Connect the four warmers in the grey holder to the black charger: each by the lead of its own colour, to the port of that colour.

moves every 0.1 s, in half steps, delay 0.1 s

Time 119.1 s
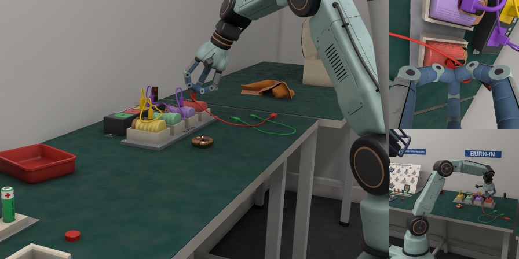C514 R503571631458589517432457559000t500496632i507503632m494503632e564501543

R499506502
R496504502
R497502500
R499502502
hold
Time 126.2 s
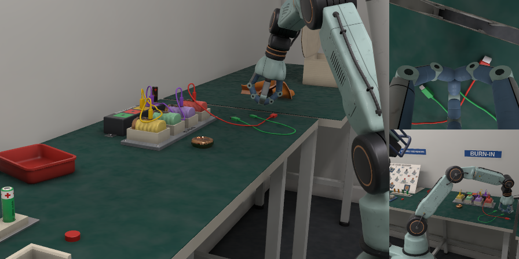C514 R552587655480597516575526439000t500493633i507504633m493504633e574509560

R503508500
hold
hold
R494508508
R490514515
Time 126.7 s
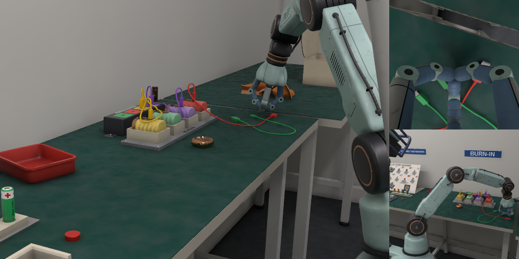C514 R553589655480597516575526439000t500493633i507504633m493504633e574509561

R492520511i497498497
R498518503
R507512493
R514506488
R520502482
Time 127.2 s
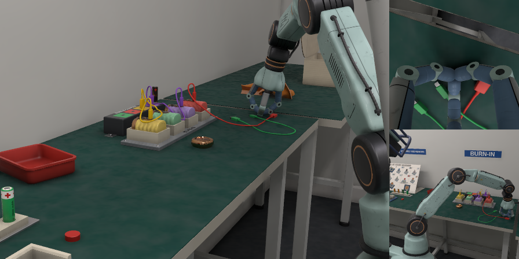C514 R553593655480597516575526439000t500493633i507504633m493504633e574510562

R524500480
R528500478
R530500475
R531500473
R527500475t500510493i486492489m513492489
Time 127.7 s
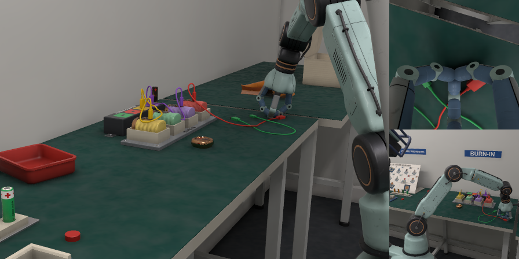C514 R561593649480597517575526439000t500493633i507504633m493504633e576505557

R524500480t500518485i478487477m522487477
R519498484t500521481i473485469m526485469
R509492491i474485470m525485470
R500482500i475485471m525485471
R493474507
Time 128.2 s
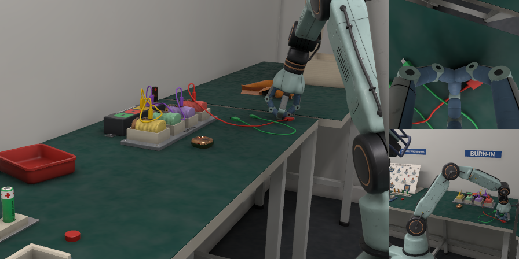C514 R564591646480597517575526439000t500495632i506504632m495504632e577502554

R491470509
R494482505
Rt500518483i476486473m523486473
Rt500514487i480489479m519488479
R500500500t500510491i484491485m515491485
R497498500502502501500t500508493i487493488m512493488
